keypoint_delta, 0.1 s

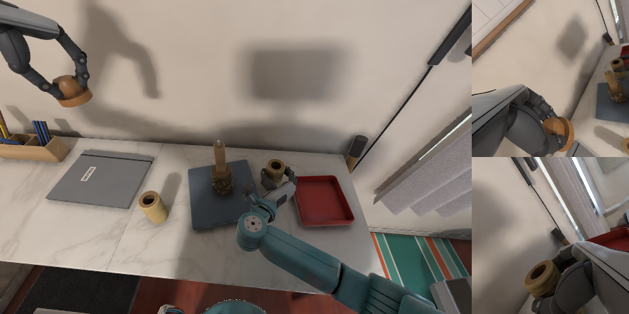R 121 495 360, -9 26 96, 100 0 9, 47, tips 14 15 124, 21 76 125, 4 78 125. L -291 180 314, 0 100 0, -49 0 -87, 26, tips 15 -26 124, 21 -65 124, 4 -69 125. Base. Head 5 50. Camera 582, 0 77 64, 100 0 0

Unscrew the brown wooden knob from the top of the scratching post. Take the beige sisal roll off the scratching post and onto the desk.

R500512502515498502485498499t502520496i500486498m501490497 L500500500507500513492500487t503472490i499516494m501512495 B500500500
